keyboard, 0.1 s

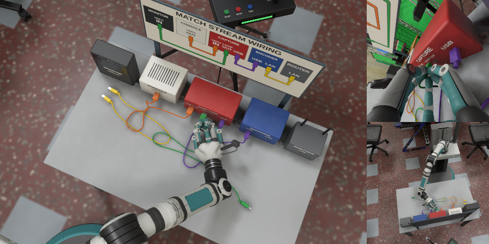R 72 1338 410, -17 20 97, -38 89 -25, 13, tips 0 -13 147, 11 -3 145, 8 12 146, -7 13 146, -13 -6 146. Base. Camera 1403, 0 95 30, 100 0 0

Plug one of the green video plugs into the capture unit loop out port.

> d2 i2 q2 l1 x3
